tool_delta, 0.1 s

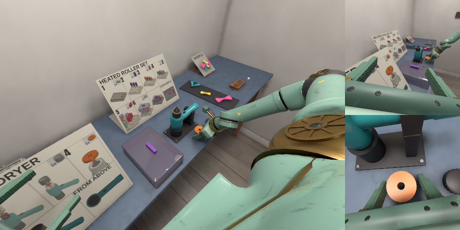R 136 606 473, -45 83 33, 59 -1 81, 70. L -263 334 108, 33 13 93, 91 23 -36, 110. Base. Camera 625, 0 71 70, 100 0 0

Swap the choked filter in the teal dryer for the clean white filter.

R512499484500500500500 L500500500
